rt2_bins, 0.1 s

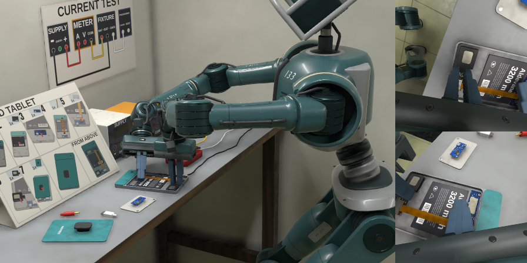R 540 24 21, -8 73 -68, 96 25 15, 0. L 433 45 19, 0 1 -100, 98 -20 -1, 9. Base. Camera 195 1616 704, 10 -94 -32, -99 -10 -3

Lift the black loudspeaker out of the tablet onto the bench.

0 128 128 128 128 128 128 255 128 128 130 128 128 128 255 128 128 128
